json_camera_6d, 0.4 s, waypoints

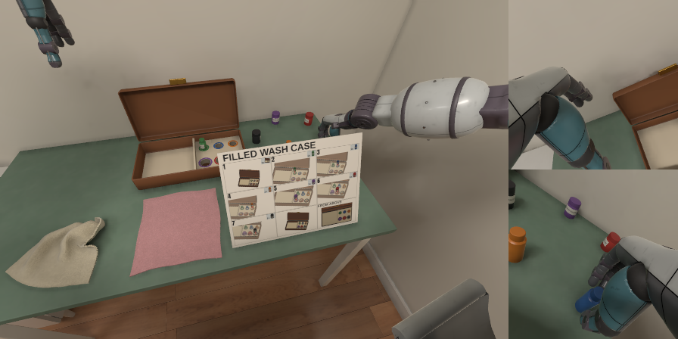R 304 -114 899, -1 66 75, -21 -74 64, 44, tips 21 26 153, 30 90 155, 6 91 154. L -447 -279 489, 0 67 74, 39 68 -62, 119, tips 22 14 152, 30 -130 154, 6 -130 154. Base. Head -23 48. Camera 652, 0 -67 -74
{"right": {"position": [0.304, -0.114, 0.899], "rotation": [-0.978, 0.153, -0.144, -0.210, -0.738, 0.641], "gripper": 0.044, "thumb": [0.021, 0.026, 0.153], "index": [0.030, 0.090, 0.155], "middle": [0.006, 0.091, 0.154]}, "left": {"position": [-0.447, -0.279, 0.489], "rotation": [0.920, -0.290, 0.263, 0.391, 0.684, -0.615], "gripper": 0.119, "thumb": [0.022, 0.014, 0.152], "index": [0.030, -0.130, 0.154], "middle": [0.006, -0.130, 0.154]}, "base": [0.000, 0.000, 0.000], "head": [-0.402, 0.836]}

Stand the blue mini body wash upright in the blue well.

{"right": {"position": [0.304, -0.114, 0.899], "rotation": [-0.978, 0.154, -0.144, -0.211, -0.738, 0.641], "gripper": 0.033, "thumb": [0.021, 0.033, 0.153], "index": [0.030, 0.083, 0.155], "middle": [0.006, 0.084, 0.154]}, "left": {"position": [-0.447, -0.279, 0.489], "rotation": [0.920, -0.290, 0.262, 0.391, 0.684, -0.616], "gripper": 0.119, "thumb": [0.022, 0.014, 0.152], "index": [0.030, -0.130, 0.154], "middle": [0.006, -0.130, 0.154]}, "base": [0.000, 0.000, 0.000], "head": [-0.402, 0.836]}
